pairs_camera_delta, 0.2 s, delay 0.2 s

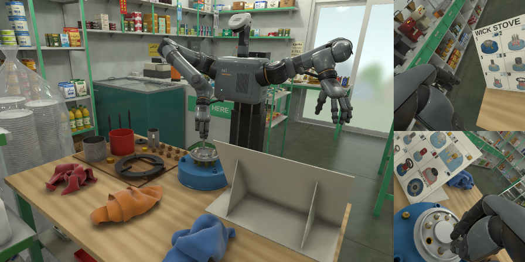R 34 19 1135, -3 96 28, -11 28 -96, 0, tips 17 37 123, 24 52 124, 6 54 124, -13 42 57. L 485 -57 935, -2 94 33, -18 -33 93, 96, tips 17 13 122, 29 -106 123, 6 -107 125, -18 -107 121. Camera 579, 2 -94 -33

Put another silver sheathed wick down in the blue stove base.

R: position x=+0 y=+41 z=+14 rotation rx=-0.1 ry=+0.0 rz=+0.0 grip=+1 thumb thumb_x=+1 thumb_y=+9 thumb_z=-3 index index_x=+0 index_y=-4 index_z=-1 middle middle_x=+0 middle_y=-4 middle_z=-2 ring ring_x=+0 ring_y=+0 ring_z=+0 | L: position x=+0 y=+0 z=+0
